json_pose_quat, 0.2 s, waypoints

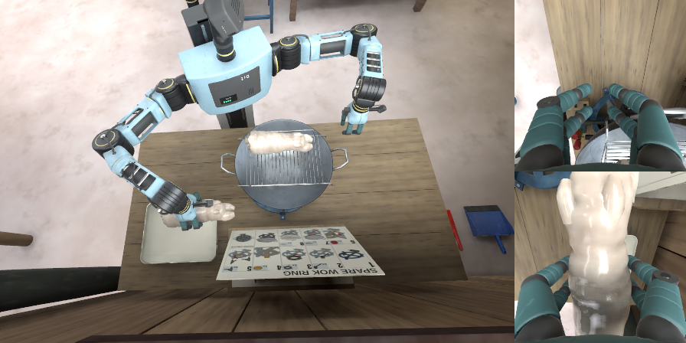R 496 -306 1014, 1 0 -100, 96 -28 0, 64, tips 18 -42 131, 19 39 131, -19 42 131, -19 -44 131. L 403 348 1007, 0 0 -100, 93 -36 0, 22, tips 19 19 131, 19 -19 131, -19 -19 131, -19 19 131. Base. Camera 739 -120 1831, -35 8 -93, 37 93 -5
{"right": {"position": [0.496, -0.306, 1.014], "rotation": [0.001, 0.799, 0.601, 0.002], "gripper": 0.064, "thumb": [0.018, -0.042, 0.131], "index": [0.019, 0.039, 0.131], "middle": [-0.019, 0.042, 0.131], "ring": [-0.019, -0.044, 0.131]}, "left": {"position": [0.403, 0.348, 1.007], "rotation": [0.000, -0.824, -0.566, -0.001], "gripper": 0.022, "thumb": [0.019, 0.019, 0.131], "index": [0.019, -0.019, 0.131], "middle": [-0.019, -0.019, 0.131], "ring": [-0.019, 0.019, 0.131]}, "base": [0.000, 0.000, 0.000]}

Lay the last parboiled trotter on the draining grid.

{"right": {"position": [0.482, -0.182, 1.064], "rotation": [-0.002, 0.810, 0.587, -0.001], "gripper": 0.049, "thumb": [0.018, -0.029, 0.130], "index": [0.019, 0.020, 0.129], "middle": [-0.019, 0.022, 0.129], "ring": [-0.019, -0.025, 0.130]}, "left": {"position": [0.402, 0.348, 1.007], "ring": [-0.019, 0.018, 0.131]}, "base": [0.000, -0.001, -0.001]}
